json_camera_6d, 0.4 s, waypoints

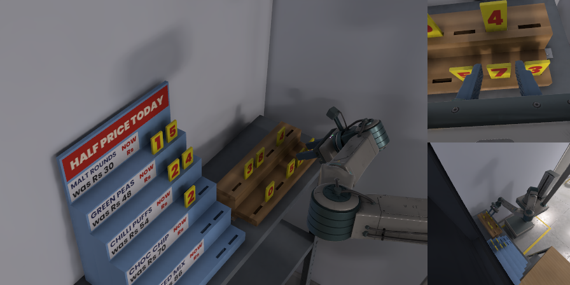R 261 24 1574, -63 18 76, 59 -52 61, 46. Camera 1121, 0 -76 -65
{"arm": {"position": [0.261, 0.024, 1.574], "rotation": [-0.508, -0.833, -0.218, 0.592, -0.522, 0.614], "gripper": 0.046}}

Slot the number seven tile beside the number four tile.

{"arm": {"position": [0.251, 0.035, 1.593], "rotation": [-0.508, -0.833, -0.219, 0.592, -0.523, 0.614], "gripper": 0.046}}
